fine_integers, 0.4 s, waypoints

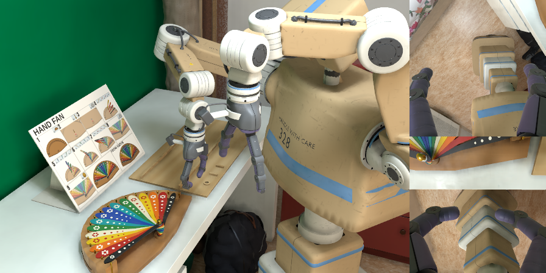R 285 -241 875, 1 0 -100, -79 -62 -1, 45, tips 0 -31 130, 0 30 131. L 373 168 1168, 0 0 -100, 0 -100 0, 126, tips 0 75 146, 0 -74 147. Base. Camera 812 906 1678, -39 -80 -46, -90 44 0
28487,-24147,87525,-28208,13703,-86,4507,0,-3148,13000,0,3018,13086,37267,16763,116803,-31410,5,39,12610,0,7455,14602,0,-7403,14656,0,0,0

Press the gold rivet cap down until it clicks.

27940,-24215,87753,-28287,13644,29,4594,0,-3198,13012,0,3053,13084,37278,16861,116796,-31416,5,13,12610,0,7455,14602,0,-7403,14656,21,17,-2
